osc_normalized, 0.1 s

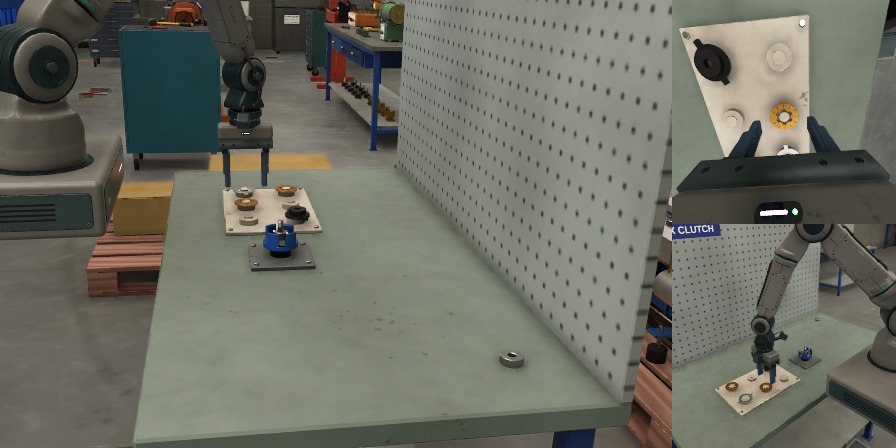R 412 268 73, 0 0 -100, -100 2 0, 65. Base. Camera 316 -1242 498, 18 93 -33, 98 -18 2

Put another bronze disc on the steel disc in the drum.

[-0.004, 0.004, -0.023, 0.000, 0.000, 0.000, -0.19, 0.000, 0.000, 0.000]
